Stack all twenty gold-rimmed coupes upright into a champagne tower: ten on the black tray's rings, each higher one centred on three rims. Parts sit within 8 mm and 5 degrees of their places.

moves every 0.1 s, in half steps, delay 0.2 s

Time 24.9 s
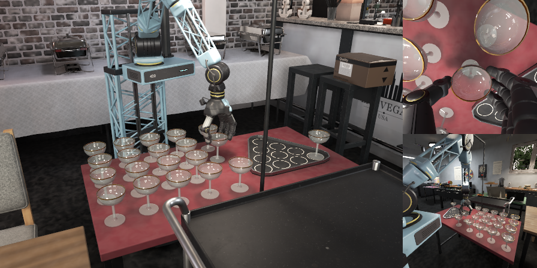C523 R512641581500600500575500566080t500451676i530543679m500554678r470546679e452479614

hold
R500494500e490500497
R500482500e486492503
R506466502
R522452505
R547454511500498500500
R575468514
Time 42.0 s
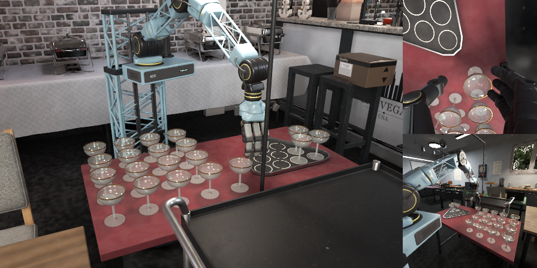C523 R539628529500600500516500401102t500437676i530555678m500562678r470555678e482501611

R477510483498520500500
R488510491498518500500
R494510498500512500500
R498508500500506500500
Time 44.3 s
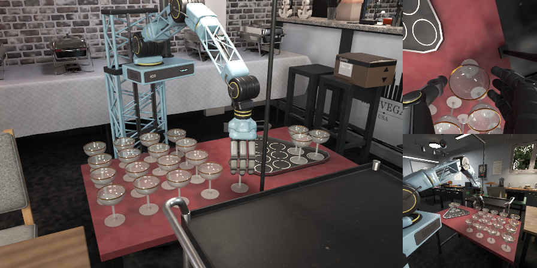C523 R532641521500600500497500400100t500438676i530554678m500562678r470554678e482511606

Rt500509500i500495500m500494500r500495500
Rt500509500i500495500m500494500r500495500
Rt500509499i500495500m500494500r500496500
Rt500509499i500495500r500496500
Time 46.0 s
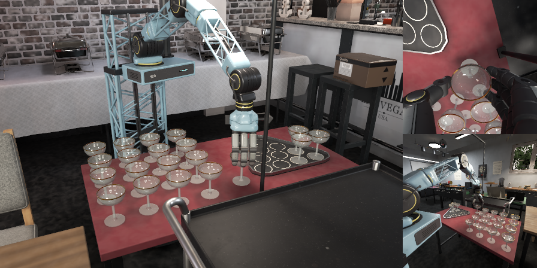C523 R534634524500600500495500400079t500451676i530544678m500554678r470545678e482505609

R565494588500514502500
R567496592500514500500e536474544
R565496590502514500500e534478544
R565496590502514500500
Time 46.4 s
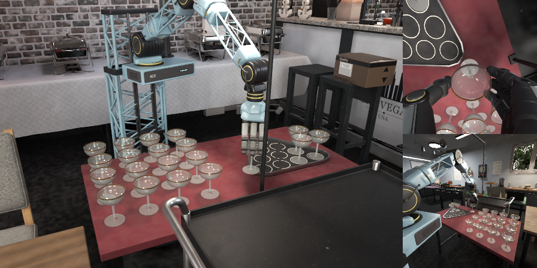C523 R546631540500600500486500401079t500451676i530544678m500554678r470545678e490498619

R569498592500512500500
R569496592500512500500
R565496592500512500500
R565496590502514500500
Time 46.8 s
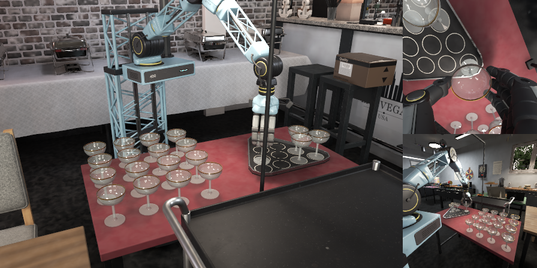C523 R560631558500600500476500403079t500451676i530544678m500554678r470545678e497493629

R563498588502514500500
R560500579500514500500
R550504567500510500500
R541508556
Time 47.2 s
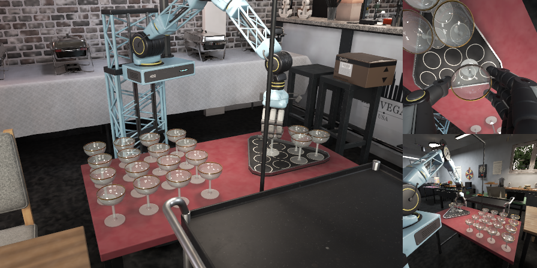C523 R573630577500600500467500406079t500451676i530544678m500554678r470545678e505491640

R528512538
R517516523
R508516508
R502514502
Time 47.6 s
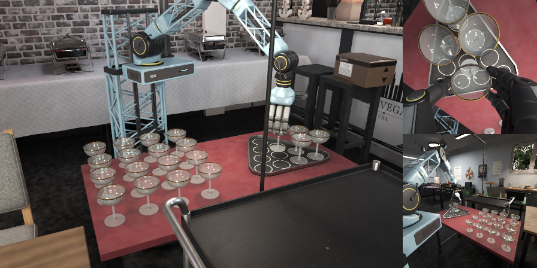C523 R581632588499600500463500407079t500451676i530544678m500554678r470545678e511492646

R500508500
hold
hold
R498498500500502500500
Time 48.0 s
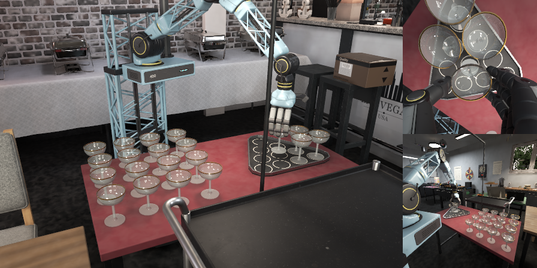C523 R582635590500600500463500407079t500451676i530544678m500554678r470545678e512493646

hold
hold
hold
R502502500496500500500
R504506502494500502500
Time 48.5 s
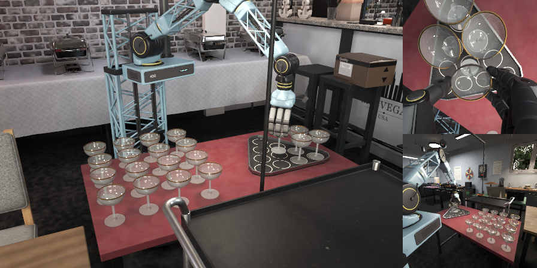C523 R582635590500600500462500407079t500451676i530544678m500554678r470545678e512493646

R506512504
R508516502496500502500
R504520498
R504518500
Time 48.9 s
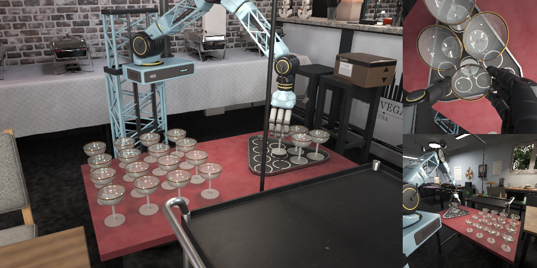C523 R583637590499600498462498407079t500451676i530544678m500554678r470545678e514494648

R502514500
R500508500
hold
hold
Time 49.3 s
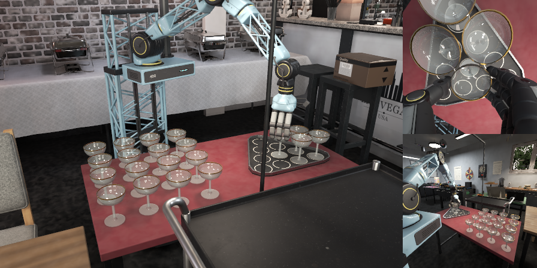C523 R584640590498600497462496407079t500451676i530544678m500554678r470545678e516497648

R500502500
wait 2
Rt500492500i500506500m500506500r500506500
hold
Rt500492500i500506500m500506500
Rt500492499i500506500m500506499r500506500
R500500500t500492500i500505500m500504500
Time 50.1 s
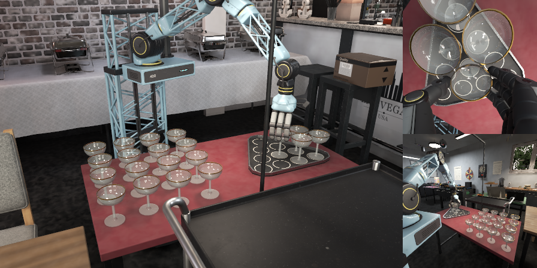C523 R584641590498600497462496407089t500446676i530548678m500558678r470549678e516497648

Rt500494500i500504500
hold
hold
hold
R500488500500500502500
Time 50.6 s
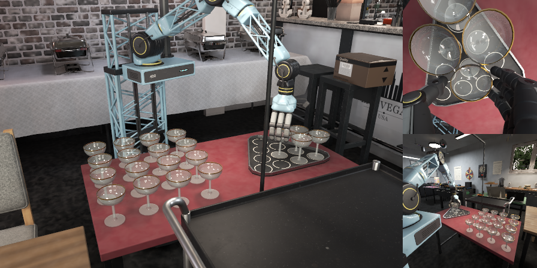C523 R584641590498600497462496407102t500438676i530554678m500563678r470554678e516497648

R498474500500498502500
R488458495500494500500
R475454487500490500500
R453460473502480500500
R434476462502470502500
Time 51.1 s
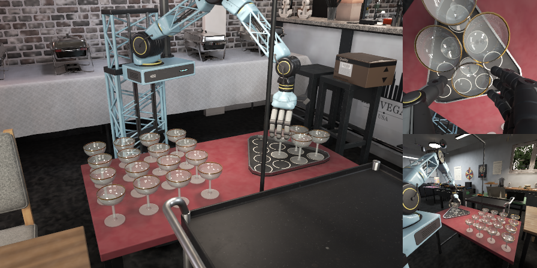C523 R583636590498600497464496407102t500437676i530554678m500563678r470554678e514494649

R420486454502464502500
R416492453502462502500
R416494455502462500500e439476451
R418496456502462500500
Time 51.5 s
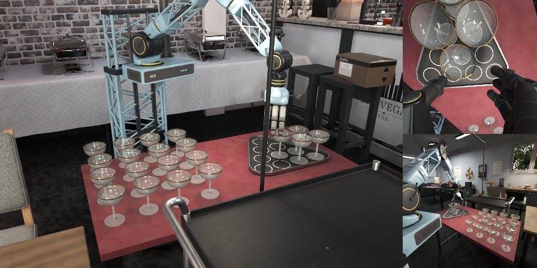C523 R571631583498600497482496402102t500437676i530554678m500563678r470554678e506487644

R417496451502462500500
R416496453502462502500
R416498453502462502500
R416496453502462500500
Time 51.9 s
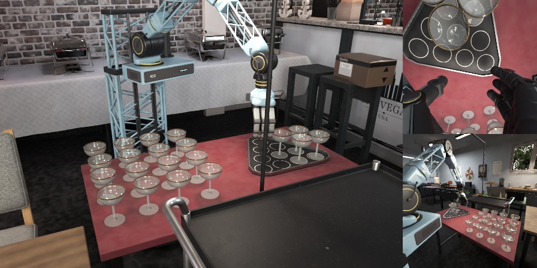C523 R555629574499600497510497400102t500437676i530554678m500563678r470554678e493483635

R416496453502464500500
R414496453502464500500
R416498453502462500500
R416498453502462502500
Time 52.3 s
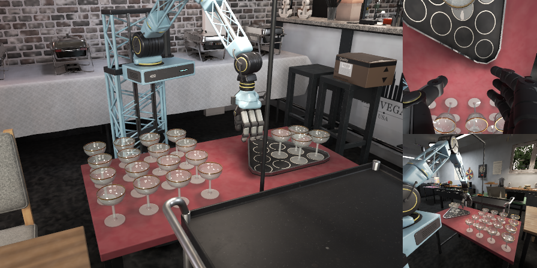C523 R538629564499600498536498407102t500437676i530554678m500563678r470554678e481480627

R416496453500464502500
R418496453500464500500
R416496453502462500500
R416496453502462500500
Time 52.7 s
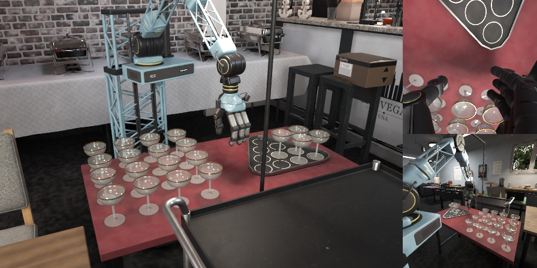C523 R521628555499600499559500420102t500437676i530554678m500563678r470554678e469479620

R420498454502462500500
R422498456500462500500e432508470
R432502462500464500500
R444506469500464500500
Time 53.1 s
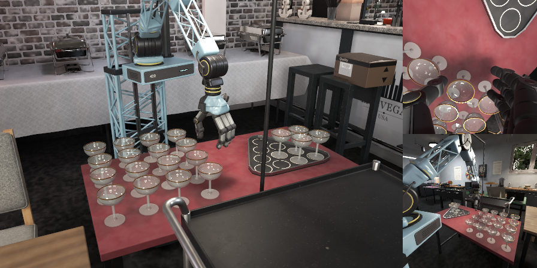C523 R504628545499600499579500439102t500437676i530554678m500563678r470554678e455479614

R463510480502462500500
R477512487502462500500
R486512493500468500500
R494508498500476500500
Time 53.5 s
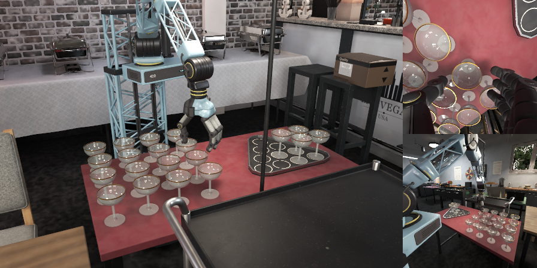C523 R493629539500600500592500462102t500437676i530554678m500563678r470554678e444481609

R498506500500488500500
R500502498500496500500
R500500500
hold
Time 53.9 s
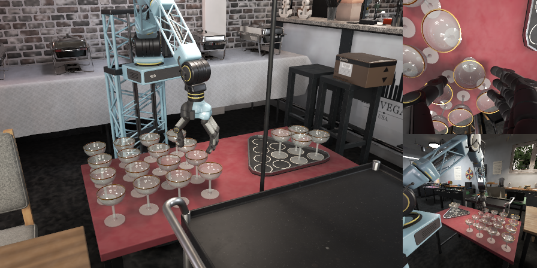C523 R491631538500600500598500479102t500437676i530554678m500563678r470554678e441483607

hold
R498514500
R498528500
R498542500
R498544498
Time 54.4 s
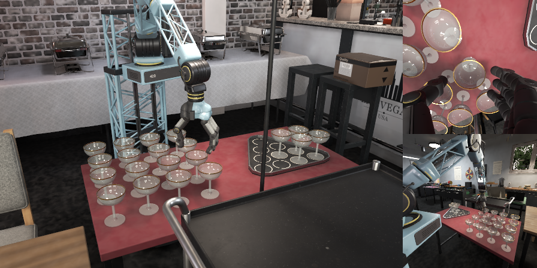C523 R491631538500600500598500479102t500437676i530554678m500563678r470554678e441484607

R498538500
R500526500
R502512500
hold
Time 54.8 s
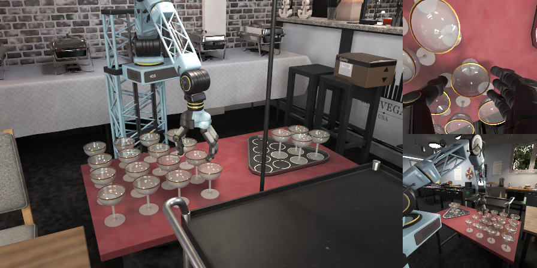C523 R490640538500600500598500479102t500437676i530554678m500563678r470554678e442488604

hold
hold
Rt500509500i500494500m500494500r500494500
hold
Rt500509500i500494500m500494500r500494500
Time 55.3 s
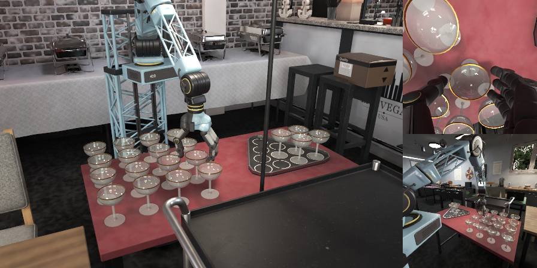C523 R491641538500600500598500479102t500438676i530554678m500563678r470554678e443489603

Rt500509500i500494500m500494500r500494500
Rt500509500i500495500m500494500r500495500
Rt500509500i500495500m500494500r500495500
Rt500509500i500495500m500494500r500495500
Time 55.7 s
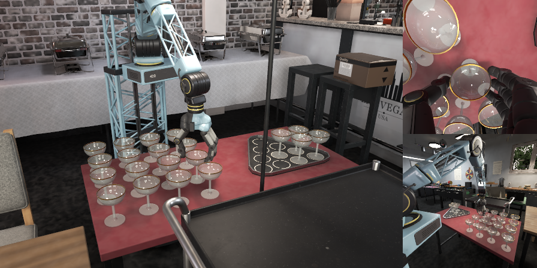C523 R490641538500600500598500479084t500448676i530546678m500555678r470546679e443489603

Ri500495500r500494500
Rt500509499i500495499r500495499
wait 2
R500488502
R502472502
R510452509500498500500
R523442517500494500500
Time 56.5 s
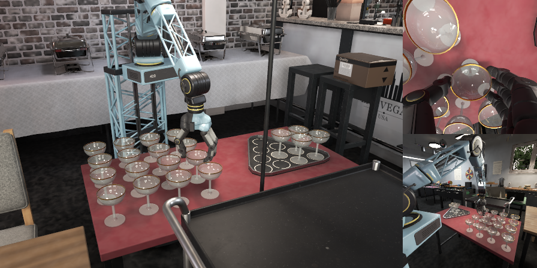C523 R491641538500600500598500479080t500450676i530543678m500554678r470545678e443489603

R546444537500488500500
R567452554500482500500
R582458567500480500500
R586460569500480500500
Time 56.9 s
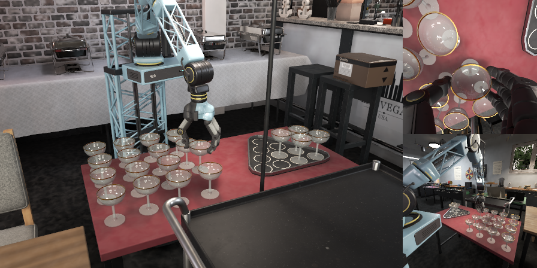C523 R495631541500600500599500483080t500450676i530543678m500554678r470545678e443482608

R586464569502480500500e533478528
R586466569502480500500e531482526
R586468571502480500500e533484526
R588466571500478500500e536484530
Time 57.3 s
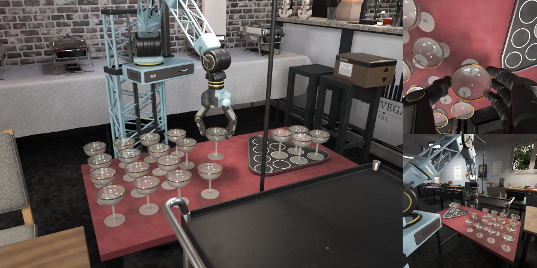C523 R512623555500600500600500497080t500450676i530544678m500554678r470545678e450476615

R588464569500478500500e537486528
R586466569500480500500e537488526
R586464569500480500500
R588464571500480500500
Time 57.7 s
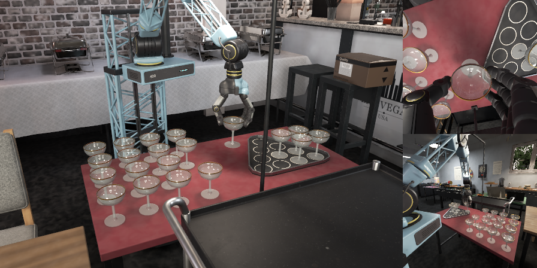C523 R530616569500600500599500512080t500450676i530544678m500554678r470545678e457473621

R588466571502480500500
R588470569502480500500
R588474569500480500500
R590476571500480498500
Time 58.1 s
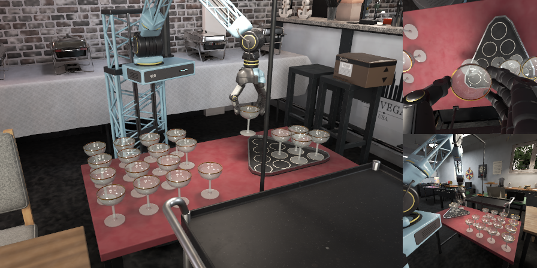C523 R548609583500600500596500526080t500450676i530544678m500554678r470545678e465471627

R590484573500478498500
R588490571500478500500
R588504571500480500500
R584520569500480498500e556534505
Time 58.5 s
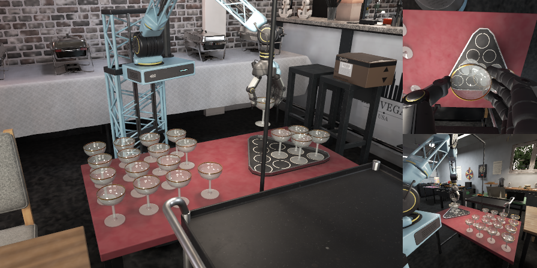C523 R566605598500600500592500540080t500450676i530544678m500554678r470545678e475472631

R565546554500480498500e550544495
R544566536500480500500
R523584519500480500500
R510590507500480498500
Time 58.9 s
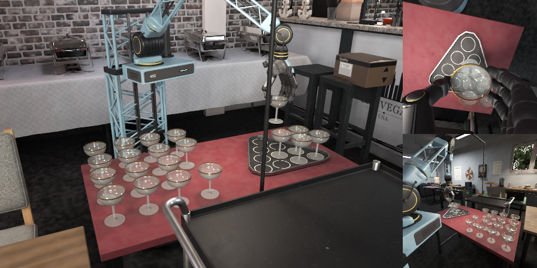C523 R582609611500600500585500553080t500450676i530544678m500554678r470545678e486479633

R500584500500486498500
R498568498500492498500
R498546500
R498530500
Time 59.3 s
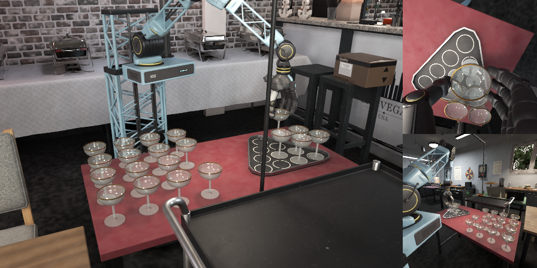C523 R585626613499600500577500563080t500450676i530544678m500554678r470545678e493489629

R498518500
R500512500
R500506500
hold
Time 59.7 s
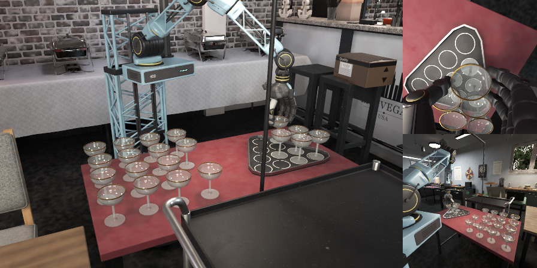C523 R585634613500600500576500564080t500450676i530544678m500554678r470545678e496492628

hold
hold
R500508496
R500516494
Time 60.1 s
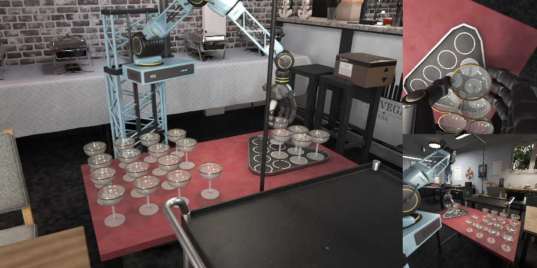C523 R585635614500600500576500564080t500450676i530544678m500554678r470545678e496493628

R500524494
R502522496
R500518498
R500512498
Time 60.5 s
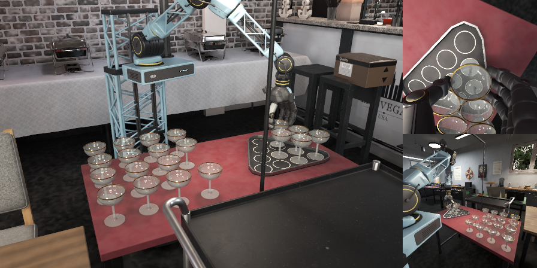C523 R585638613500600500577500564080t500450676i530544678m500554678r470545678e497495627

hold
hold
hold
Rt500492500i500506501m500506500r500506501
hold
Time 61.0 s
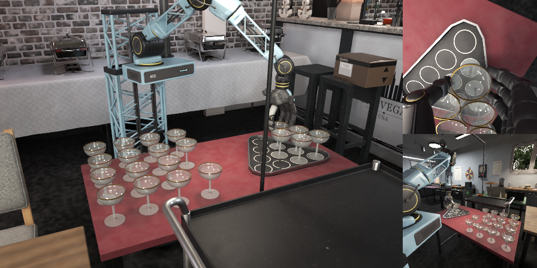C523 R585640612500600500577500564080t500450676i530543678m500554678r470545678e498497626

Rt500492500m500506500
Rt500492500i500505500m500506500r500504500
Rt500493500
R500500500i500504499r500503499
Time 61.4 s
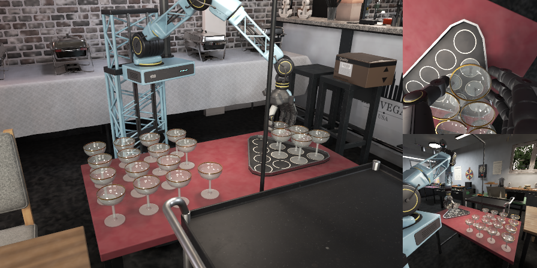C523 R585641612500600500577500564093t500443676i530549679m500559679r470550679e498497626

Ri500503499r500503499
Ri500503499
hold
hold
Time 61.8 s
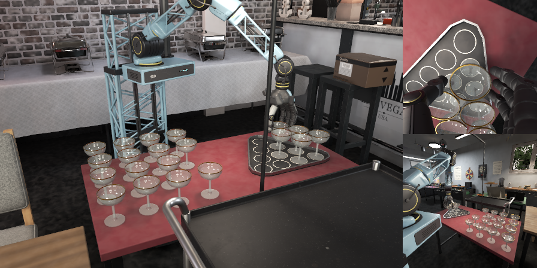C523 R586641612500600500577500564102t500437676i530553678m500563679r470554678e498497626

R500488500
R498474500
R486458495500498500500
R471454488
R445460475500496500500
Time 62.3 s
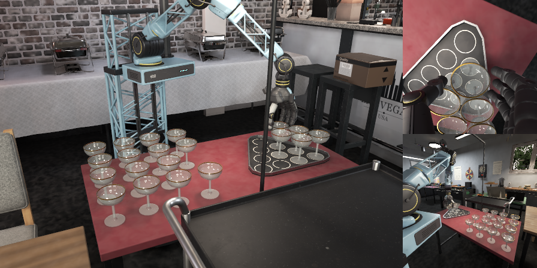C523 R585637612500600500576500564102t500437676i530554678m500563679r470554678e497495627

R422474468500494500500
R402486459500492502500e427464474
R394492454502492502500e423468472
R392496452502492502500e425470474
